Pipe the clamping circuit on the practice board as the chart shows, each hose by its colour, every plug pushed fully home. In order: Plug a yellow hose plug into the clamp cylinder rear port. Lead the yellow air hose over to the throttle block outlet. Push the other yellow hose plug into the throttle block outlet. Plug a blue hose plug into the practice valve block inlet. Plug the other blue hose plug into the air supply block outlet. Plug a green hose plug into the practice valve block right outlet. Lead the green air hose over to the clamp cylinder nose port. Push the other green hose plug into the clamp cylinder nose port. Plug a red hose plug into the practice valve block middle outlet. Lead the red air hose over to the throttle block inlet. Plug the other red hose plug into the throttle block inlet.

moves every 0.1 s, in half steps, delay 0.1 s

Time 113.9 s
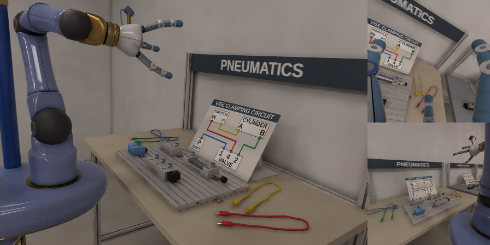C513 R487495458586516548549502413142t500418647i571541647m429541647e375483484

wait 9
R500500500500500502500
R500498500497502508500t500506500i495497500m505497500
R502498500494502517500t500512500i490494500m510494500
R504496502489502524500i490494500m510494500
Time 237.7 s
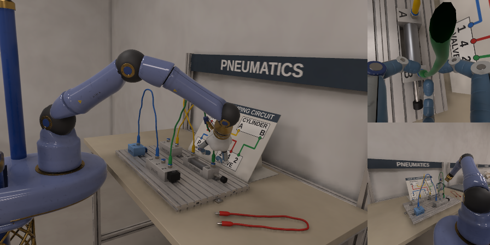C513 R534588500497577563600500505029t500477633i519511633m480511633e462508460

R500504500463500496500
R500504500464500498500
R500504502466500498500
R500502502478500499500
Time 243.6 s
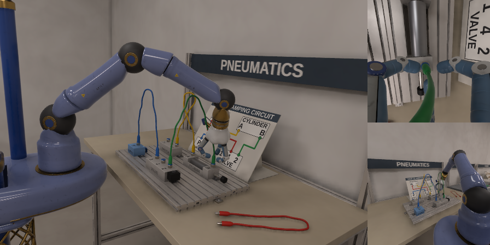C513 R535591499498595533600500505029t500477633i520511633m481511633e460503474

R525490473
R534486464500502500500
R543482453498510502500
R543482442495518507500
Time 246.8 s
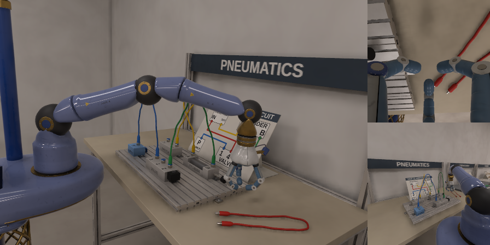C513 R551600454500600500499500400029t500478633i520511633m481511632e473527471

B458485497
B462487498
B473491498
B487496499
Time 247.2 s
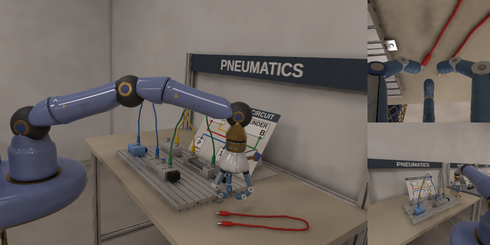C513 R540599438500600500498500400029t500478633i520511633m481511632e462527456

hold
hold
hold
hold
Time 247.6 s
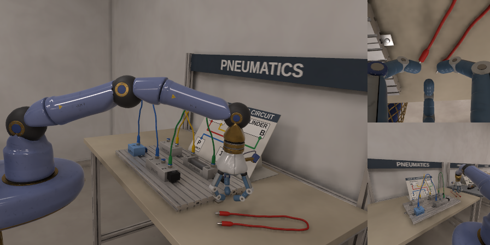C513 R539600437500600500498500400029t500478633i520511633m481511632e460527453

hold
R500510500
R498520500
R498528504
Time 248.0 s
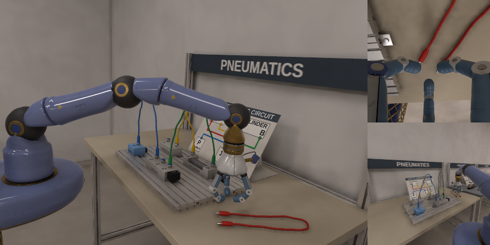C513 R539601437500600500498500400029t500478633i520511633m481511632e460527453

R497530506500498500500
R497534504500498502500
R497534504
R498534502
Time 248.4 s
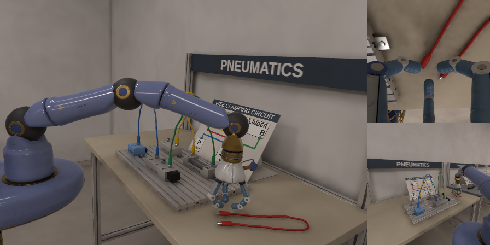C513 R538608438499600500499500400029t500478633i520511633m481511632e460529454

R498530502
R498528500
R498524500
R500518500
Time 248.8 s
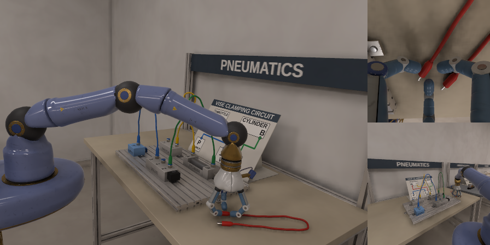C513 R538614438499600500499500400029t500478633i520511633m481511632e461531454

R500512500
R500508500
hold
hold
Rt500504500i496498500m504497500
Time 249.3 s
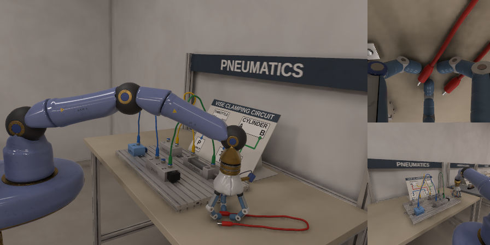C513 R538616438499600500499500400028t500478632i519511632m481511632e462532454

hold
Rt500504500
Rt500503500i496498500m504498500
Rt500498500i496498500m499500500
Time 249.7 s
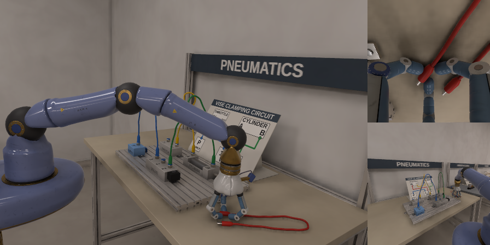C513 R538616438499600500499500400020t500482632i516509632m484509632e462532454

hold
Rt500501499i499499499m502498499
Rt500506498i496497497m508496496
Rt500510495i490494492m513493492
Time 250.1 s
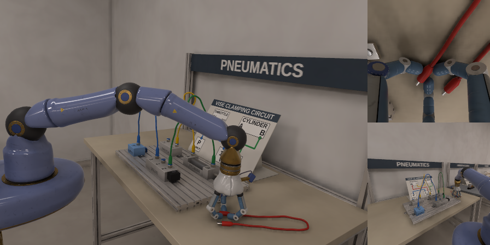C513 R538616438499600500499500400018t500481632i513508632m485509632e462532454

Rt500510495i489493492m512493492
Rt500510495i489493492m508493494
Ri492493494m505494497
hold
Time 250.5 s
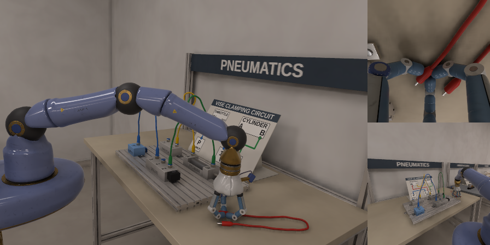C513 R538616438499600500499500400010t500483632i509508629m492507629e462532454

Rt500510494i494492495m504493497
hold
hold
hold
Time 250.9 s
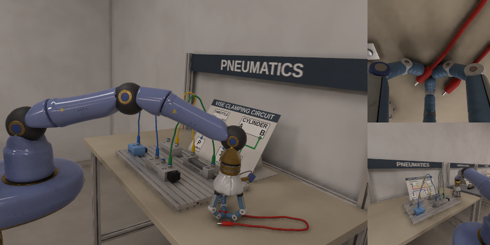C513 R538616438499600500499500400010t500483632i509508630m492507629e462532454

hold
R500492500i494491494m503493497
R498482500
R498468502t500511494i491492493m508493493
R496460502500500498500
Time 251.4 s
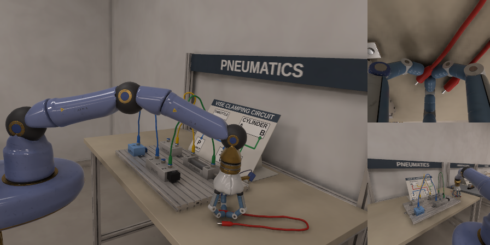C513 R538615438499600500499500400010t500483632i509507630m492507630e461531454

R493452505502500498500
R489444509504500498500
R484438514503500496500
R476434519505500491500
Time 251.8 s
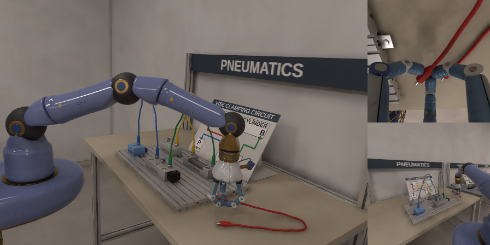C513 R536605440501600501499501400009t500484632i509508630m494507629e459524455

R465428526507502489500
R455426532509502487500
R446432539510500485500
R437440546514498482500
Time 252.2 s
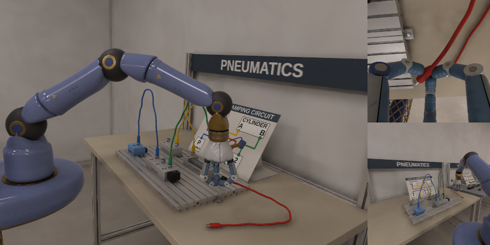C513 R530591445509599506499506400009t500484632i509508630m494507629e448506458

R430450551514498480500
R426460551514496478500
R422472556514494478500
R422480556514490480500
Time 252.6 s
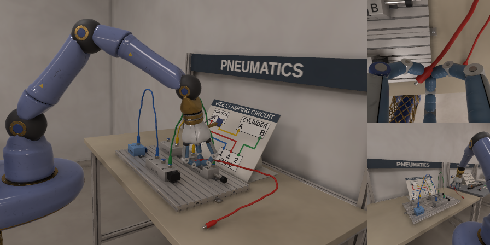C513 R516580456524596515502515401009t500484632i509508630m494507629e428487459

R422488558514486480500
R423492560514482478500
R423496564511478476500
R427498565511472475500
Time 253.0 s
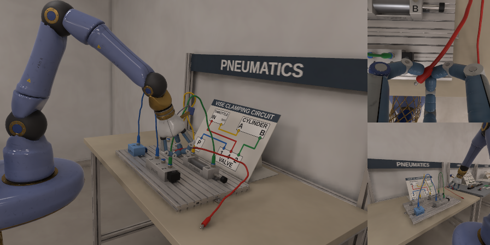C513 R500577468538589526514522404009t500484632i509508630m494507629e409478458

R433500566509466473500
R441500565507464471500
R451502562506462469500
R462504557506462469500
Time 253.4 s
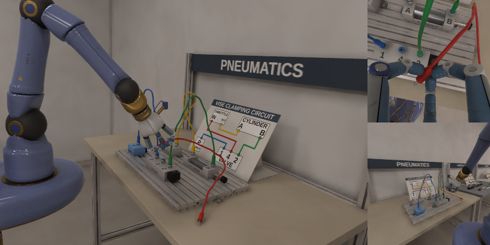C513 R486577483547578540540522411009t500484632i509508630m494507629e396474458

R478506551506464467500
R490508548506466467500
R503510542506470467500
R514512537506474469500
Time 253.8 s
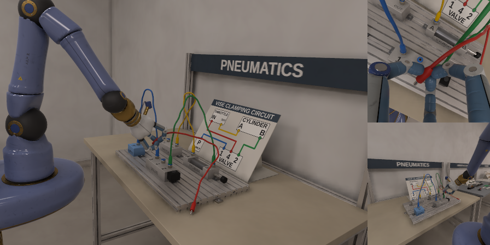C513 R481577494552565556565513425009t500484632i509508630m494507629e396474458

R526516535509480473500
R532518534509486477500
R532520530508492483500
R527522523507496487500
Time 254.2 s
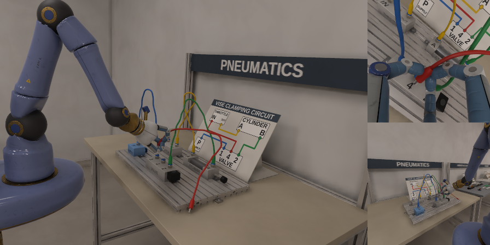C513 R486580502554551566576502436009t500484632i508508630m494507629e410478457

R520522516505498493500
R513520509
R506512503
hold
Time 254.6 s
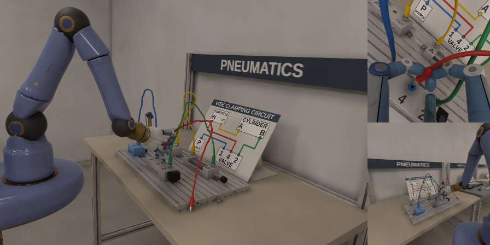C513 R490584506556546569578500437009t500484632i508508630m494507629e420483458

hold
R500500500
hold
hold
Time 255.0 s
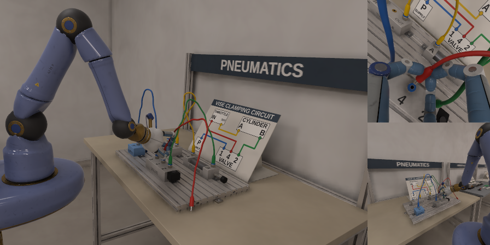C513 R491585506556546569578500437009t500484632i508508630m494507629e421483458

hold
hold
hold
hold
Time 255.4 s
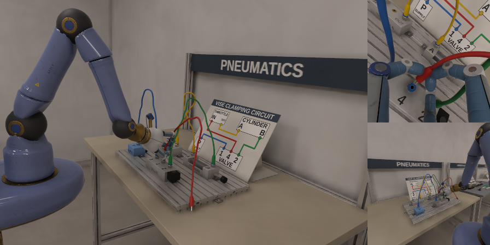C513 R491585506556546569578500437009t500484632i508508630m494507629e421483458

R500510498
R499520494
R501524494
R502518498
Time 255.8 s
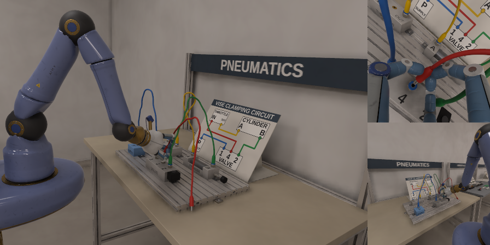C513 R491588505556546569578500437009t500484632i508508630m494507629e423484457

R500516500
R498514500
R494510497
R489502495
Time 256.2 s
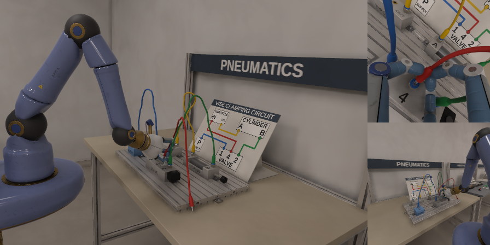C513 R491591505556546569578500437009t500484632i508508630m494507629e427486457

R487500493
R485502492
R485506492
R485508492t500512493i491493494m504491495
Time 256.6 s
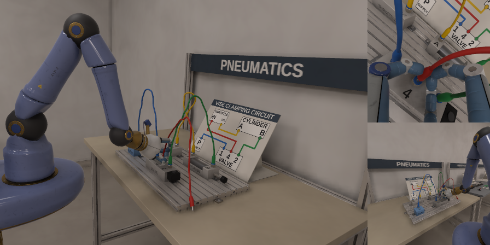C513 R488591504556545569578500437008t500483633i508507629m496508629e426486457

R491512493
R497512494500500500500
R502514498
R502514500
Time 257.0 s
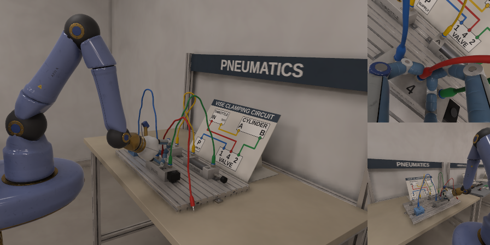C513 R487592503556545569578500437008t500484633i508507630m497508629e427487457

hold
hold
Rm503489494
hold
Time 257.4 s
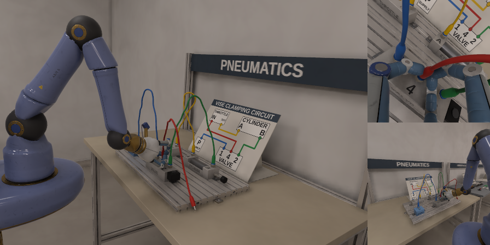C513 R487593503556545569578500437008t500484632i508507630m496508630e428487457

hold
hold
hold
hold
hold
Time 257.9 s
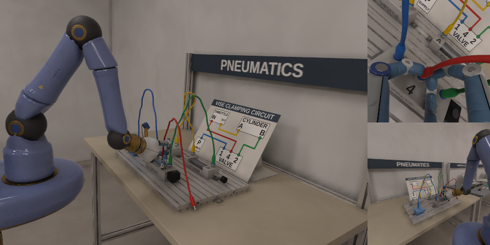C513 R487593503556545569578500437007t500484632i508507630m496508630e428487457

R500504500493500505500t500516490i486491487m509485487
R502506500485500512500t500518487i482488483m512483483
R502508500484500514500t500519487
R500512500484500514500
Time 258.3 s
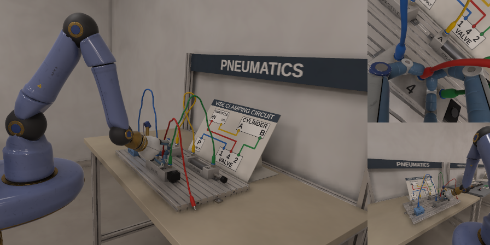C513 R488593503554552567578500437007t500484632i507507630m496508630e426486458

R500516498485500510500i482488483m512483483
R500520496487500508500
R500522496i482487483m514486483
R498518496
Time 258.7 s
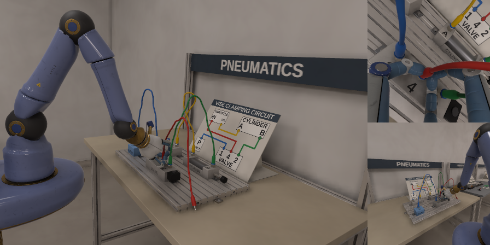C513 R488595504550561562578500437007t500484632i508507630m496508630e423484459

R500520496
R500520496
hold
hold
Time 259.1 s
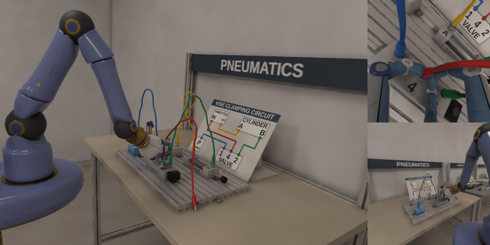C513 R488595504550561562578500437007t500484632i508507630m497508629e423484459

hold
R500510498
R500502498
R500498498
R500496498
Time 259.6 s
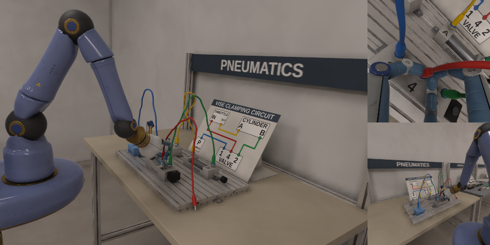C513 R487595503550561561578500437007t500484632i508507630m497508630e422484459

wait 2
R500498498500500500500t500515490i486490487m511490487
Rt500505497i495496496m504496496
Rt500499500i500500501m499500500
Rt500499500i501500500m499500500
Rt500499500i502500500m499501500
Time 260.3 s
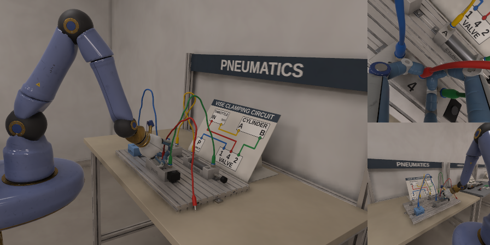C513 R487595503550561561578500437009t500483633i508508631m496509631e421483459

R500500502t500498499i502501499m499501499
Rt500495499i507503500m494503500
Rt500494500i509503501m490503501
R500500500t500497500i510502501m490502502
Rt500501500i505501501m492500502
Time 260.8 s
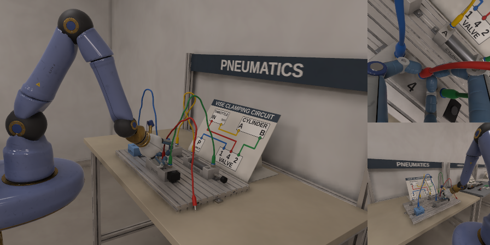C513 R487595503550561561578500437020t500478632i513510631m490511631e421483459

R500500498i502500501
R493496493m496499501
R486490488
R477482479498500502500m496500501
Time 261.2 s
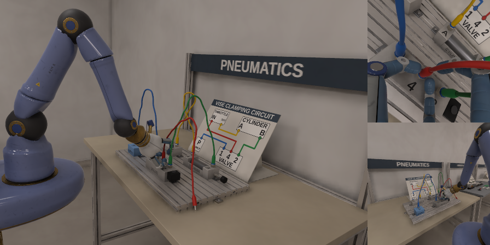C513 R487594503550562561578500437026t500478632i519511632m484511632e421483459

R474476471496498502500m499500500
R471472459493496505500
R473470447491492505500m501500500
R484468431488486503500
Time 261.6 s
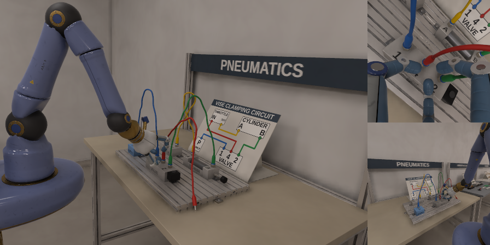C513 R482590497548564560579500438027t500479632i519511633m481510633e412479457

R494470416488478501500
R508476402490472499500
R519484391494466497500
R527494386497466494500
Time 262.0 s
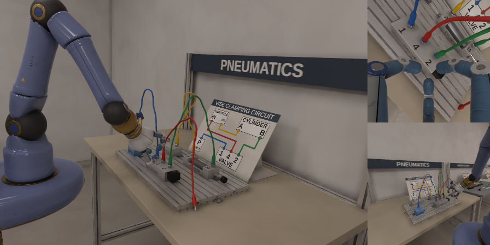C513 R479584480539569561586495450027t500479632i519511633m482510633e406477454

R531500386501466492500
R533506387505468489500e571544433
R533512387507470489500
R533518387509474489500
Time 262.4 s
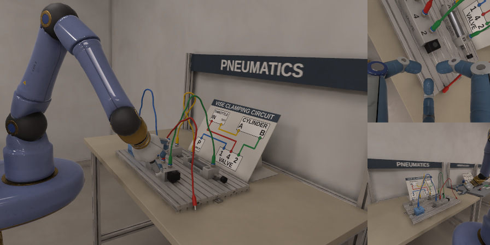C513 R485583457527567569595490472026t500479632i519511633m482510633e419483443

R536522393509478489500
R538526397509480489500
R540528400509484489500
R540530411509488491500
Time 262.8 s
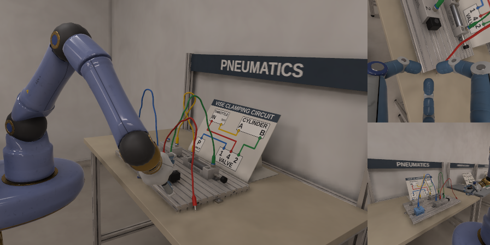C513 R492587434519561577598484488026t500479632i519511633m482510633e432498427

R537530421509492493500
R533528436507496493500
R530524448505498495500
R527522460505500495500
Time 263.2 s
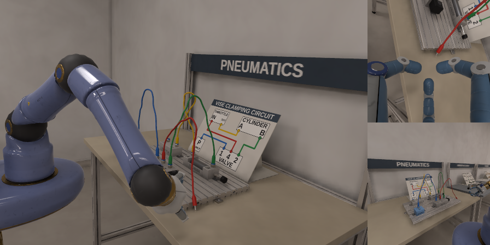C513 R499593417516555582598479495026t500479632i519511633m482510633e439516414

R522518469
R512512482
hold
R502500500500500500500
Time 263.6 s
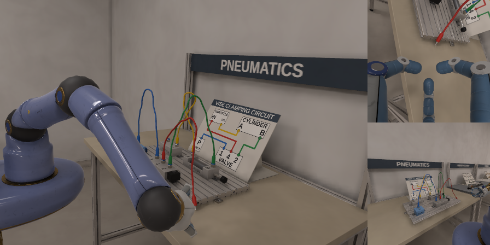C513 R503596410517553583597478495026t500479632i519511633m482510633e441526408

hold
hold
hold
B506505500
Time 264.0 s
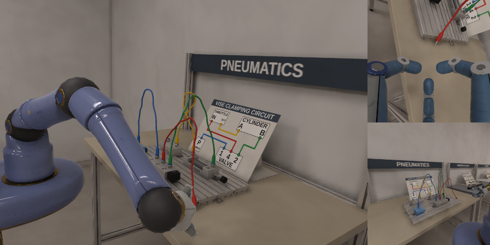C513 R504596410516553584597478495026t500479632i519511633m482510633e442526408

B516514500
B527524500
B534530501
B537532501
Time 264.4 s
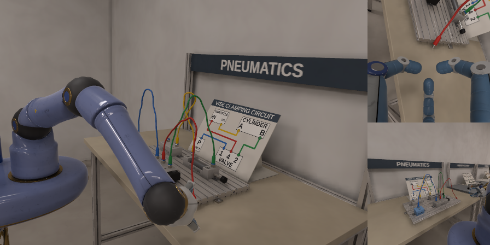C513 R506596418516552584597478495026t500479632i519511633m482510633e444526416

B536532500
B531528500
B523520500
B512510500
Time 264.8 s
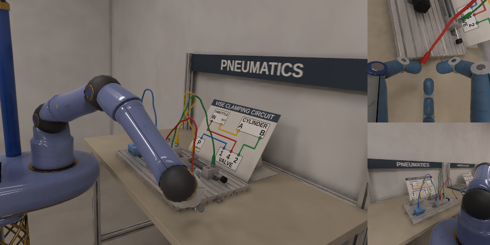C513 R511596437516553583597478495026t500479632i519511633m482510633e449526435

hold
hold
hold
R500500502
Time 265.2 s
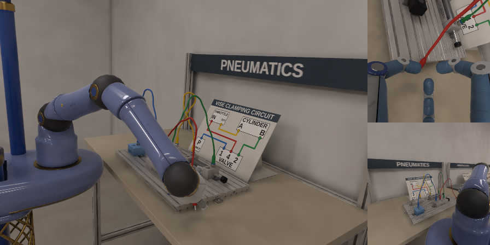C513 R512596440516553583597478495026t500479632i519511633m482510633e450526439

hold
hold
hold
R501506508
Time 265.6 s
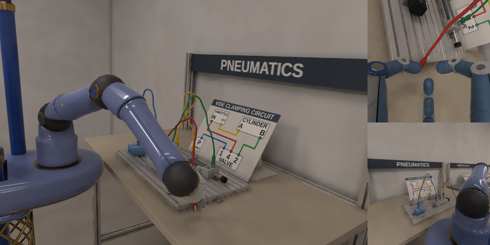C513 R512596441516553583597478495026t500479632i519511633m482510633e450526439

R504512518498502500500
R505514526496506498500
R505514528494508499500
R505516528494508499500
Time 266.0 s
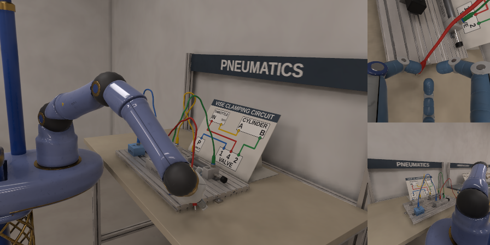C513 R513599444519554582597477492026t500479632i519511633m482510633e451524440

R508518529496506498500
R505516528496504498500
R505516526
R507514523
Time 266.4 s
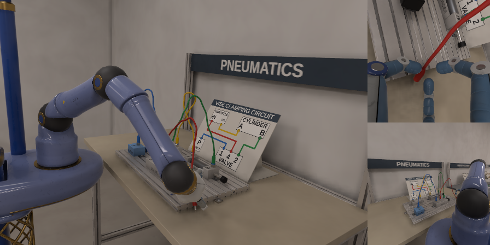C513 R514603450523556580597476489026t500479632i519511633m482510633e451520444

R506514519
R504510516
R501506512
R503504506
